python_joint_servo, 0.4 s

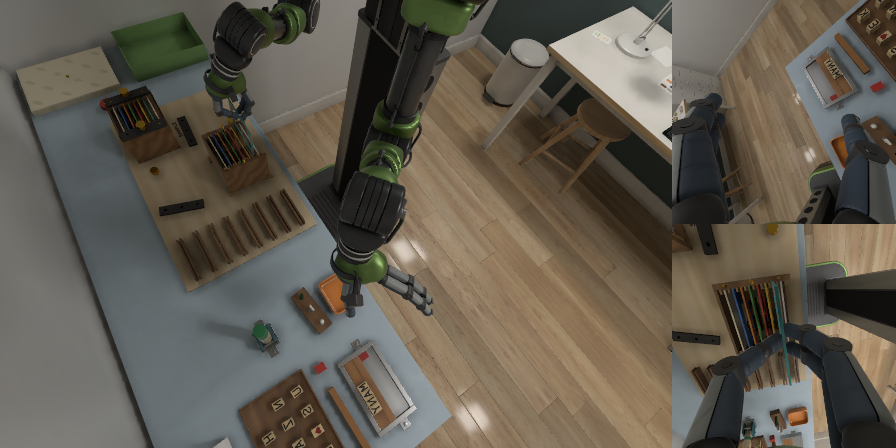R joints -39 -12 133 -25 -96 -148, 337 -73 231, -12 -8 -99, -99 6 11, 0, tips 0 -8 145, 12 6 147, -12 7 146. L joints 38 0 133 0 -110 91, 336 535 319, -18 68 -71, 67 -45 -59, 126, tips 0 75 145, 12 -74 147, -12 -74 147. Torso joints 751. Base. Camera 521 545 917, -30 -30 -91, -83 55 9
right.servo_j([-0.674, -0.214, 2.320, -0.437, -1.680, -2.584])
right.gripper.move(0.000)
right.move_thumb(0.000, -0.008, 0.145)
right.move_index(0.012, 0.006, 0.147)
right.move_middle(-0.012, 0.007, 0.146)
left.servo_j([0.665, -0.005, 2.316, 0.000, -1.927, 1.585])
left.gripper.move(0.126)
left.move_thumb(0.000, 0.075, 0.145)
left.move_index(0.012, -0.074, 0.147)
left.move_middle(-0.012, -0.074, 0.147)
torso.move(0.751)
base.move(0.000, 0.000, 0.000)

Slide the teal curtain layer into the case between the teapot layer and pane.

right.servo_j([-0.685, -0.226, 2.288, -0.440, -1.643, -2.556])
right.move_thumb(0.000, 0.001, 0.141)
right.move_index(0.012, -0.003, 0.143)
right.move_middle(-0.012, -0.002, 0.142)
